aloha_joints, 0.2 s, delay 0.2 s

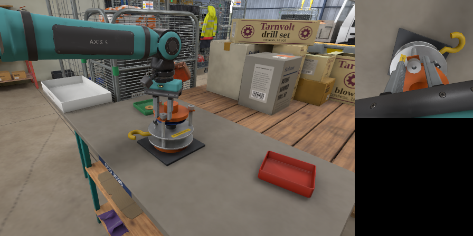R joints 3 -1 96 0 85 -35, 646 -32 165, -1 1 -100, -52 85 1, 33. Base. Camera 260 -521 454, 61 66 -43, 74 -67 2
[0.057, -0.019, 1.680, 0.005, 1.483, -0.603, 0.30, 0.000, 0.000, 0.000]

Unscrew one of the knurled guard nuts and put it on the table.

[0.056, -0.021, 1.682, 0.003, 1.479, 0.358, 0.30, 0.000, 0.000, 0.000]
